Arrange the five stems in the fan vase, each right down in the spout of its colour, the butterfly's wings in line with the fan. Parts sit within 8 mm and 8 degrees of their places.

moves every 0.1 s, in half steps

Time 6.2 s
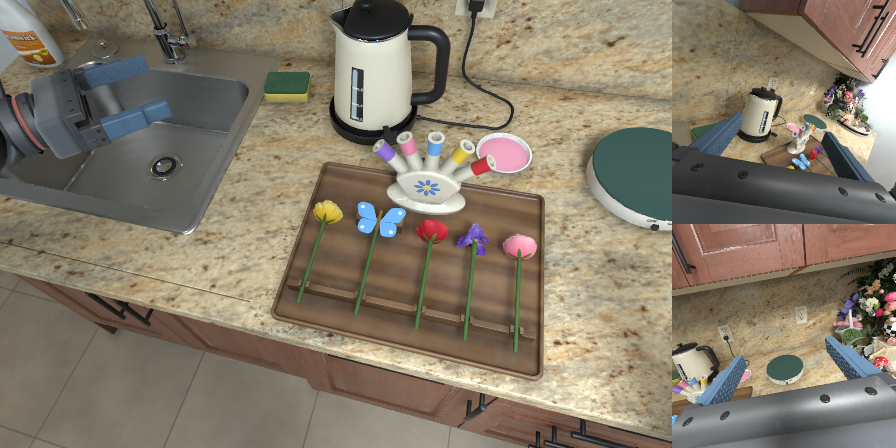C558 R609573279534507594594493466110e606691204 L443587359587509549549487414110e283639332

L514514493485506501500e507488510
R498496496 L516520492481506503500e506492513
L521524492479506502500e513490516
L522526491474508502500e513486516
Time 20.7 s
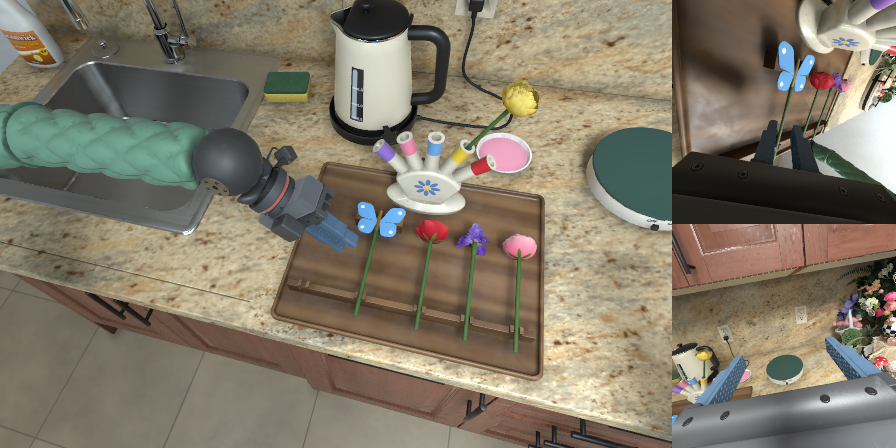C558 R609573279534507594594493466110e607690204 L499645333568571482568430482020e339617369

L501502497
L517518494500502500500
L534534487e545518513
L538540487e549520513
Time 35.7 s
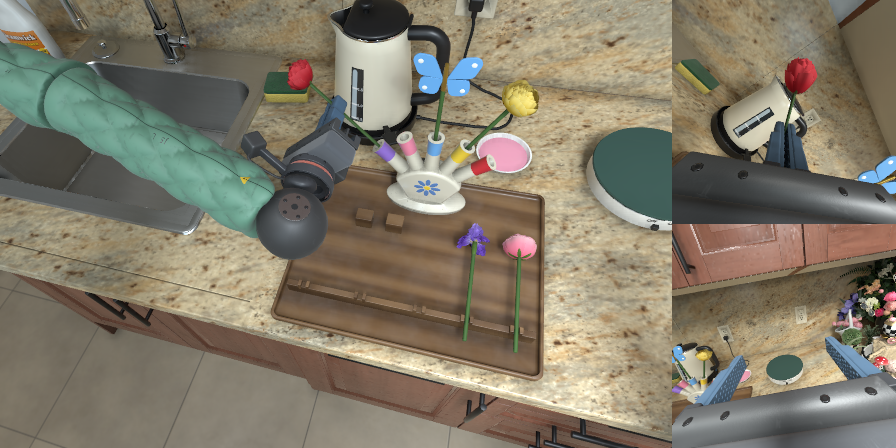C558 R609573279534507594594493466110e607690204 L498613376526500597570431481003e370585372

L527528491
L532536488e551522508
L530534489e550522506
L525526492e538518505
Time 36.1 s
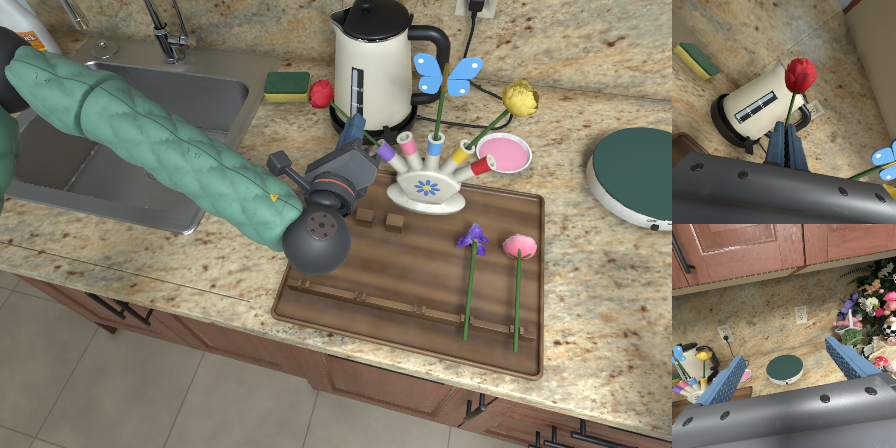C558 R609573279534507594594493466110e607690204 L505620374526500597570431481003e379588373

L515516495
L504508496
L499500498
hold
hold
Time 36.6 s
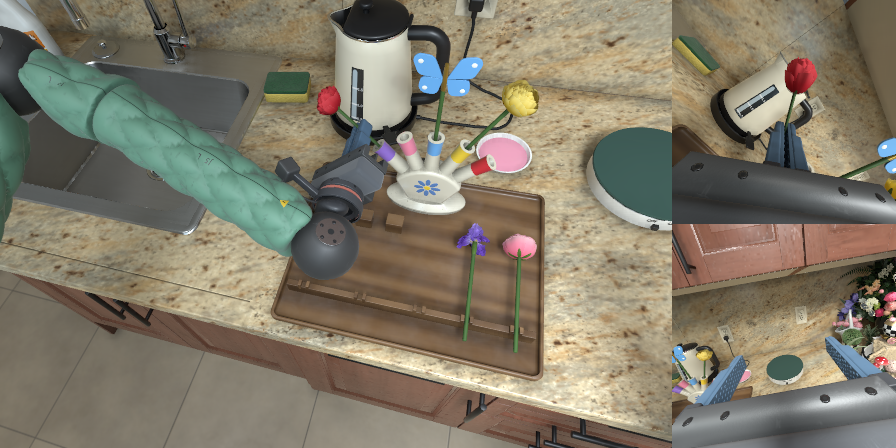C558 R609573279534507594594493466110e607690204 L506622373526500597570431481003e382590373

L499498498499500498517
hold
L496496497500500500500
hold
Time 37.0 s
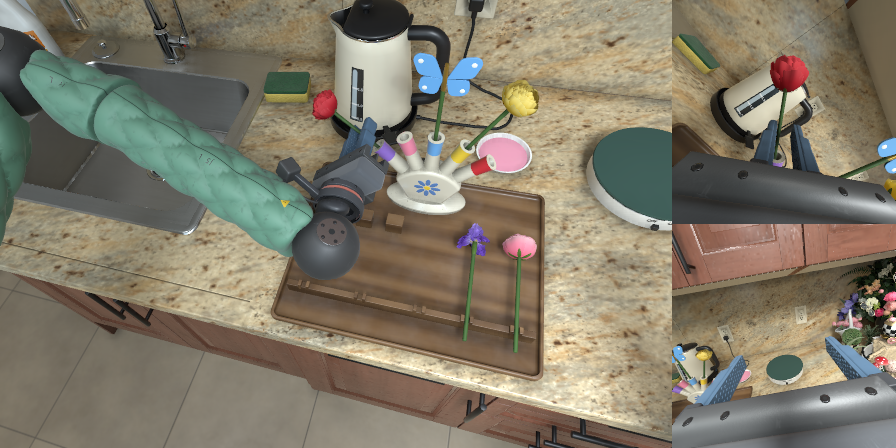C558 R609573279534507594594493466110e607690204 L507622373526500596570431481020e383590373

hold
L497498499
hold
hold
hold
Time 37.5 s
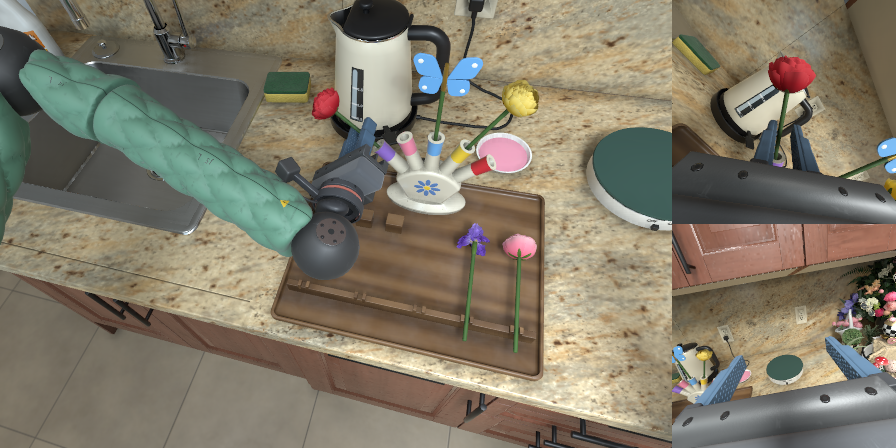C558 R609573279534507594594493466110e607690204 L506622373526500596570431481020e383590373

L494498479496502502500
L492500457493504504500
L495502446485512505500
L501504448478518509500
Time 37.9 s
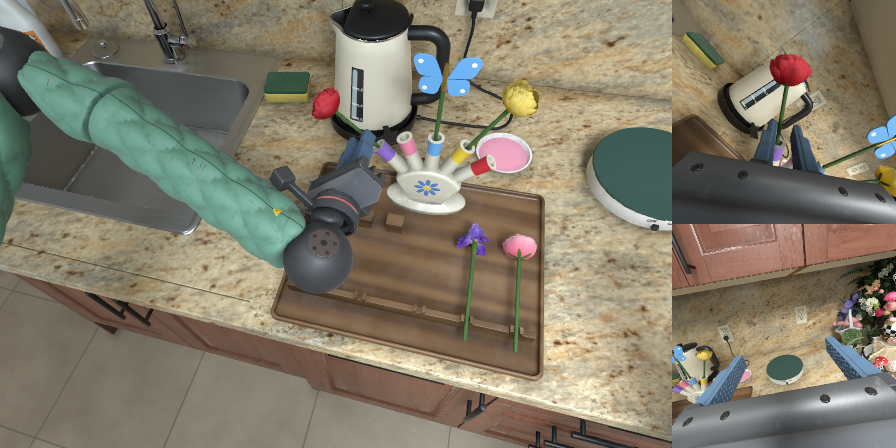C558 R609573279534507594594493466110e607690204 L506623367529505596571432482020e382590373

L505506453474520511500e482498500
L510508453471522510500
L512510453470522508500
L515512454472522507500
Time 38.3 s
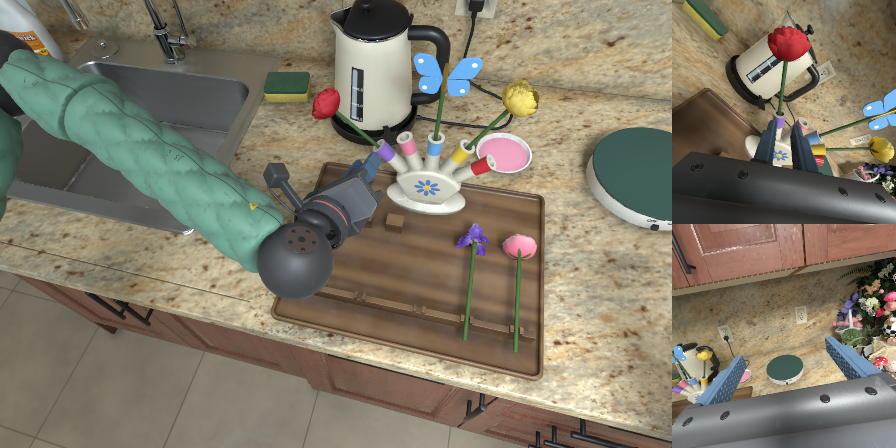C558 R609573279534507594594493466110e607690204 L508625356543528586573434485020e378590373

L518512455472522507500
L521512456472522507500
L523512457471522505500
L524514459473522505500
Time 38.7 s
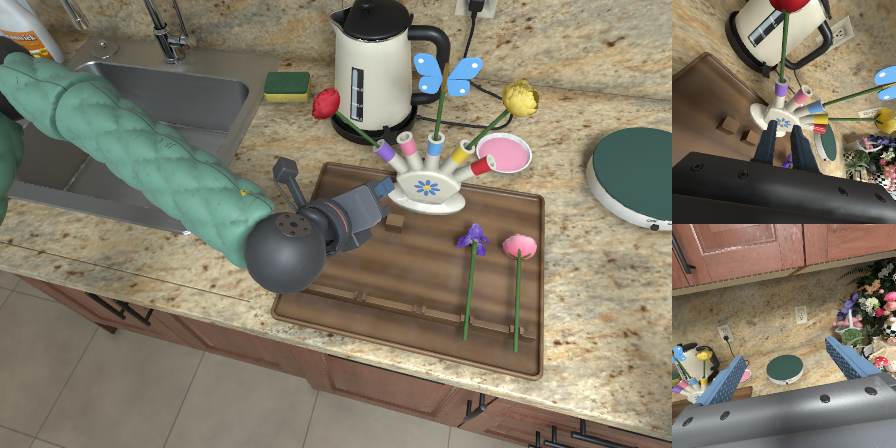C558 R609573279534507594594493466110e607690204 L513629346554547570575435486020e377593374

L526516458472524503500
L527516460472524503500
L528516461472524503500e500524504
L530518462474526502500e500524504
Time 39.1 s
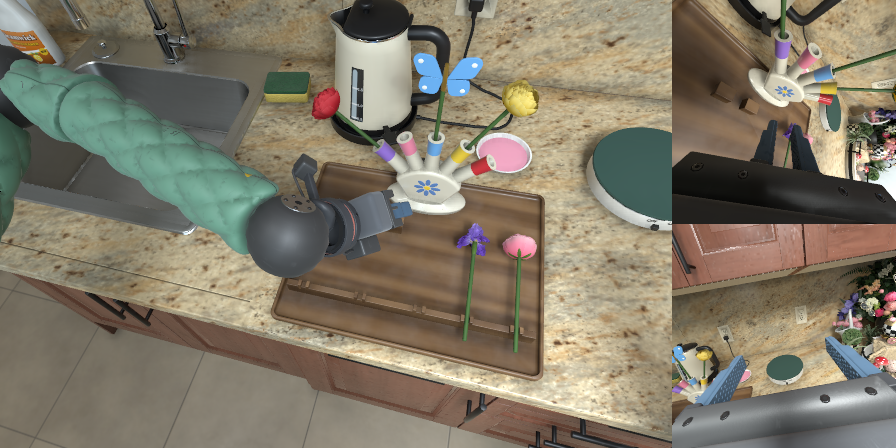C558 R609573279534507594594493466110e607690204 L519633338563561549574434487020e376597375

L529518465473526500500
L530518467473526500500
L529518470473526500500
L529516472475526499500
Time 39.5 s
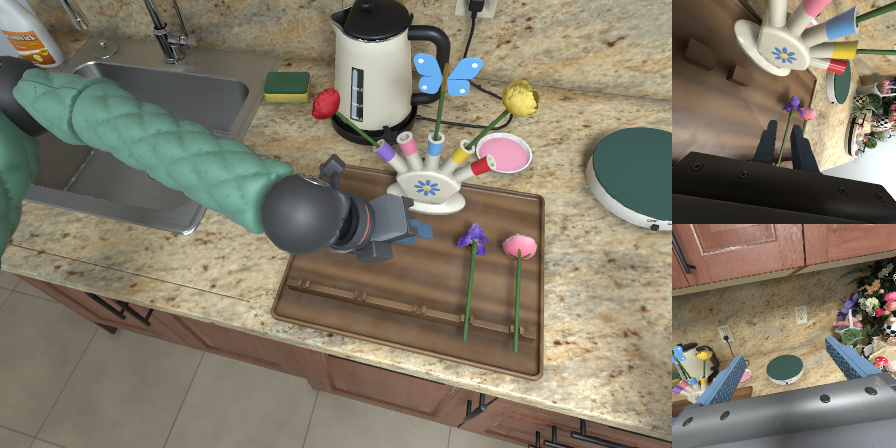C558 R609573279534507594594493466110e607690204 L526637331569569523572432486020e376603375

L529518472477528498500
L528518475477528498500
L525518478477528498500
L524518481479528497500
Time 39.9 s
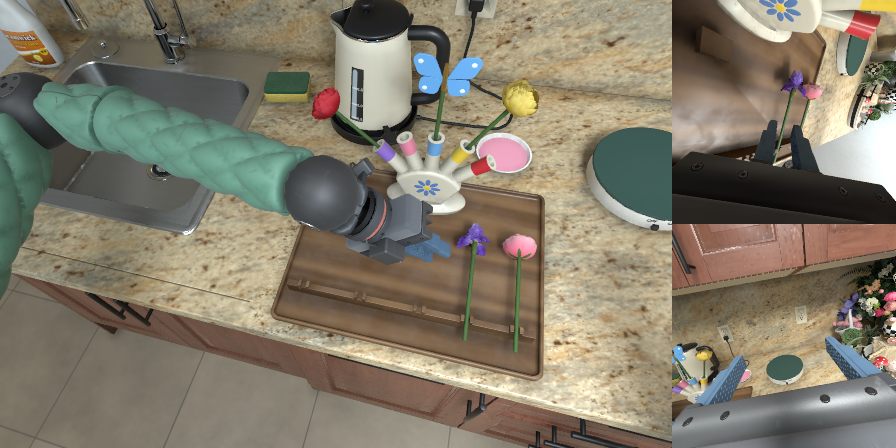C558 R609573279534507594594493466110e607690204 L533642325571570495569429483020e377611376

L521516485483522497500
L519514488488514499500
L508508494495506498500
hold
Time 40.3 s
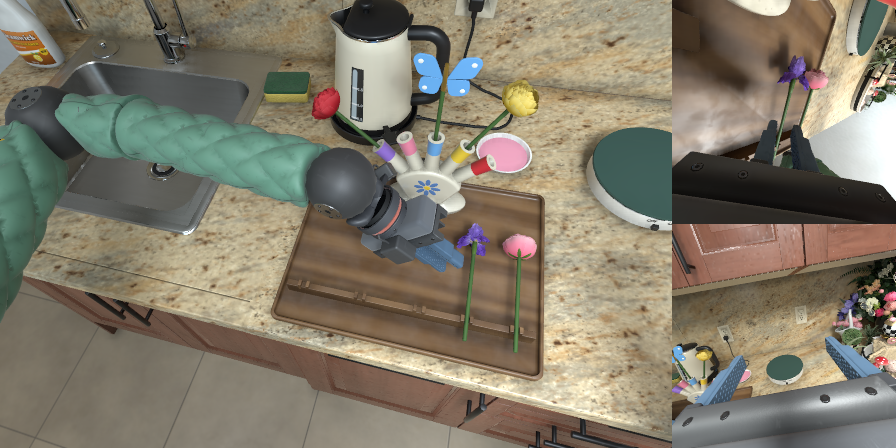C558 R609573279534507594594493466110e607690204 L537645323570569481566427482020e380617376

L496498497500502500500
hold
L499498498500500500500
L502500499
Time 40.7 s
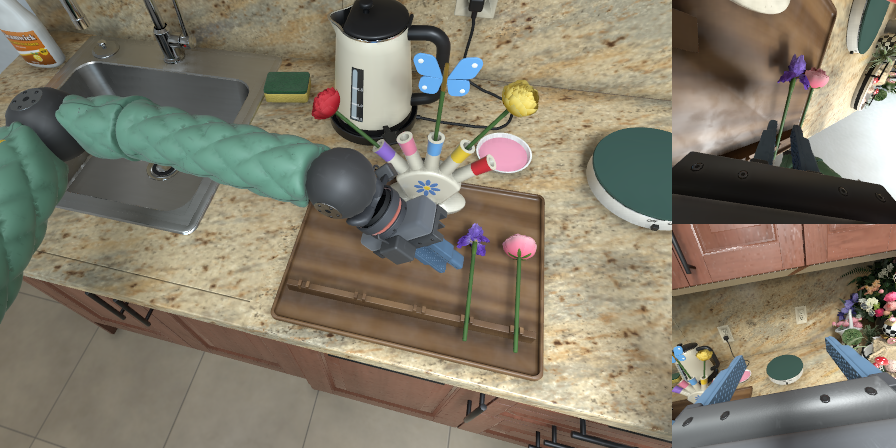C558 R609573279534507594594493466110e607690204 L537645323570569480566427482020e380617376

L520516495
L537534488
L540540487
L533532490500498500497e539518498
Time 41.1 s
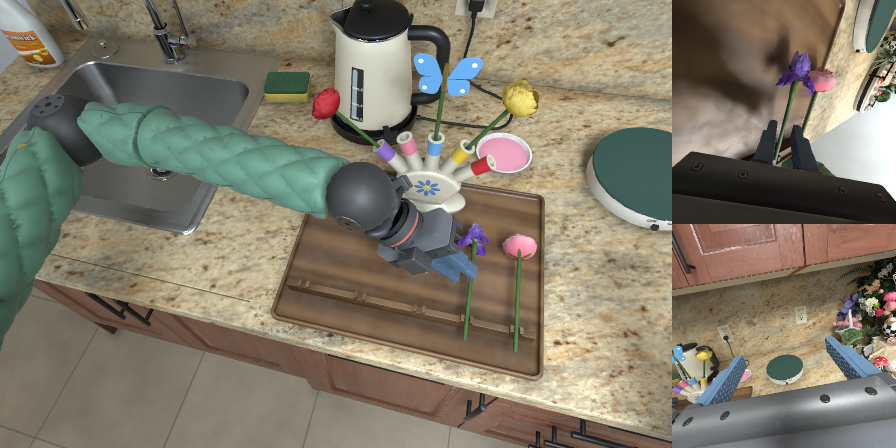C558 R609573279535507594594493466110e607690204 L544652321570569480566427482020e387621376

L520518495500498500496
L509508496
L502504495502500499497
hold
